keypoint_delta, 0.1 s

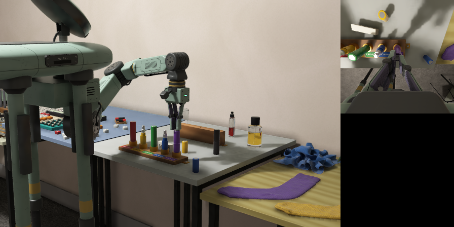R 26 370 1647, 0 100 0, 74 0 -67, 8. Base. Camera 512, 0 19 98, 100 0 0

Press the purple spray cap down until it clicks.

R500511500497500503503500497 B500500500
